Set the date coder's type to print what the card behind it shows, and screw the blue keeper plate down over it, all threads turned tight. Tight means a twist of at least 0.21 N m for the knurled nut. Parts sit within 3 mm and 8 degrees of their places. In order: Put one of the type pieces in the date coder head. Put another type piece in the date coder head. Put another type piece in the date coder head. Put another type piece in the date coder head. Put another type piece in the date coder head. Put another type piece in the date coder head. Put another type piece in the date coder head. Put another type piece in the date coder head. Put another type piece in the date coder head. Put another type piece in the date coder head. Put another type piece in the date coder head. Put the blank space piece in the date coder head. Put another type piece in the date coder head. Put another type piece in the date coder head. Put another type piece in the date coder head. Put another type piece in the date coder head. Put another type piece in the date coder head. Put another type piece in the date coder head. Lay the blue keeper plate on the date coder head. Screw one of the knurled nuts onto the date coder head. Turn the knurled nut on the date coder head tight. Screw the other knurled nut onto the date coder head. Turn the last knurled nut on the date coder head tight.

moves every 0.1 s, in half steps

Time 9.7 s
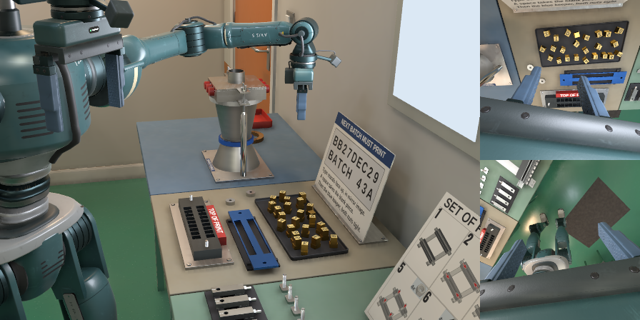C522 R449558431500600500454500411110e381516404 L540617611500600501494501400052e467568629

L491602508500508500500
L492608509499510498500
L492612509499510498500
L492608509500508500500
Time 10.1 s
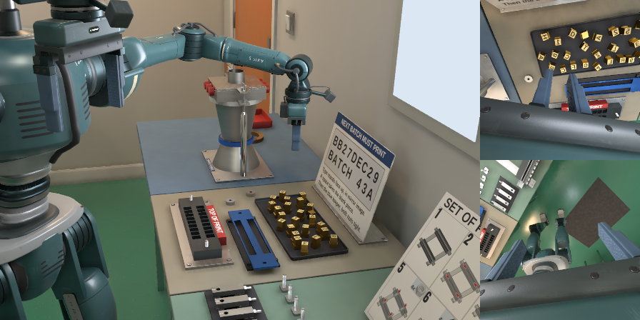C522 R449558431500600500454500411110e381516404 L538641613500600500487500401023e466570629

L492602509500508500500
L492596509499510498500e523504484
Re500500500 L492584509499510498500e520512486
L492572509500510500500e519516484
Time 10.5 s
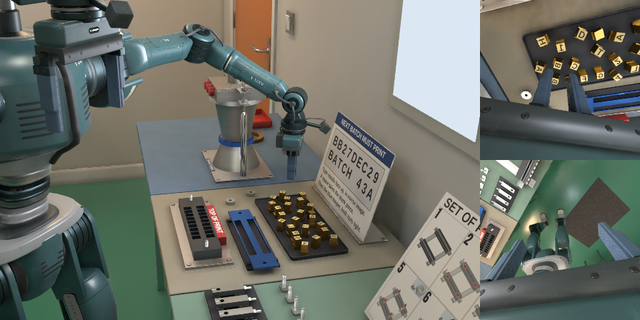C522 R449558431500600500454500411110e381516404 L536661615500600500480500402023e470570626

L491564508500508500500
L492550507500506500500
L494530506500506500500
L496516505
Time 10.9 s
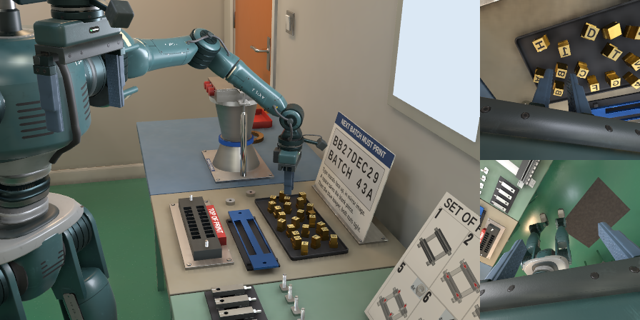C522 R449558431500600500454500411110e381516404 L534673617500600500475500403023e474573623

L498506501
L500502500
hold
hold
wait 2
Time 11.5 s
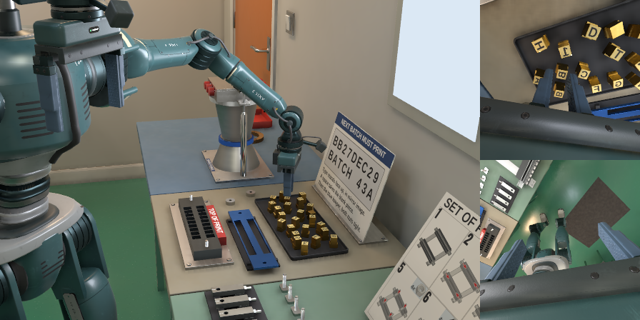C522 R449558431500600500454500411110e381516404 L534674617500600500474500403023e474573623

L497504499
L496508498
L495510496
L498512497
